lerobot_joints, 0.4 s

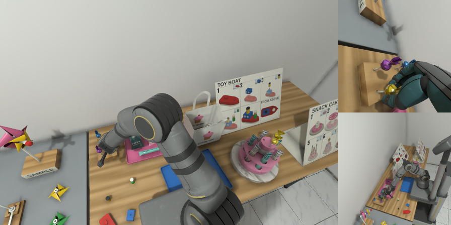R joints -22 41 17 107 -107 20 95, 476 270 76, 11 -17 -98, 84 55 0, 20, tips 13 23 105, 17 56 105, 3 56 106. Torso joints 562. Base. Camera 14 134 772, 63 -22 -75, -33 -94 0
{"j1.pos": -21.6, "j2.pos": 40.7, "j3.pos": 17.1, "j4.pos": 107.4, "j5.pos": -106.8, "j6.pos": 19.8, "j7.pos": 94.8, "grip.pos": 25, "thumb_x.pos": 12.9, "thumb_y.pos": 23.2, "thumb_z.pos": 105.0, "index_x.pos": 17.5, "index_y.pos": 56.4, "index_z.pos": 105.5, "middle_x.pos": 3.1, "middle_y.pos": 55.8, "middle_z.pos": 105.7, "t1.pos": 561.8, "forward.pos": 0.0, "left.pos": 0.0, "turn_left.pos": 0.0}

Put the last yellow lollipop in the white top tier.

{"j1.pos": -21.6, "j2.pos": 40.8, "j3.pos": 17.2, "j4.pos": 107.4, "j5.pos": -107.0, "j6.pos": 19.9, "j7.pos": 95.0, "grip.pos": 4, "thumb_x.pos": 12.9, "thumb_y.pos": 28.5, "thumb_z.pos": 103.3, "index_x.pos": 17.5, "index_y.pos": 54.3, "index_z.pos": 104.6, "middle_x.pos": 3.0, "middle_y.pos": 53.9, "middle_z.pos": 104.9, "t1.pos": 561.8, "forward.pos": 0.2, "left.pos": 0.2, "turn_left.pos": 0.0}
